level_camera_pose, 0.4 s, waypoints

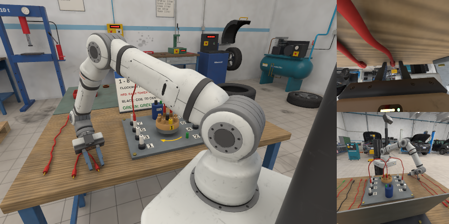R -279 460 530, 45 61 -64, 82 0 58, 32. Base. Camera 475, 0 40 91, 100 0 0
R430615383545561436582500558032 B500500500

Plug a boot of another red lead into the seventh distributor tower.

R430615382545561436582500558000
